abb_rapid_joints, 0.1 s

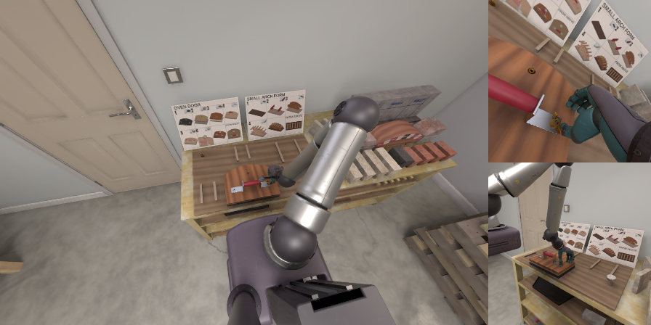R joints 43 60 19 128 -4 -39 -28, 417 -103 860, 1 0 -100, 99 -12 1, 35, tips 14 25 123, 21 75 125, 4 75 125, -12 76 122, -28 78 109. Torso joints 807. Base. Camera 12 138 1681, 55 -11 -83, -20 -98 0
MoveAbsJ [43.5,59.5,19.0,128.3,-4.0,-39.3,-27.9], vmax, fine, tool0;
g_MoveTo 34.9;
Set_thumb [14.5,25.1,123.3];
Set_index [21.4,74.7,125.0];
Set_middle [3.6,75.3,125.3];
Set_ring [-12.1,76.0,121.7];
Set_little [-27.7,77.8,109.4];
Set_torso [807.4];
Set_base [0.0,0.0,0.0];

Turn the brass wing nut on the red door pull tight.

MoveAbsJ [38.6,60.5,19.8,131.0,3.9,-45.2,-27.5], vmax, fine, tool0;
g_MoveTo 41.5;
Set_thumb [12.5,18.1,124.3];
Set_index [21.4,74.9,124.7];
Set_middle [3.6,76.1,125.2];
Set_ring [-12.1,76.1,121.7];
Set_little [-27.8,77.5,108.8];
Set_base [-0.2,-0.2,0.0];
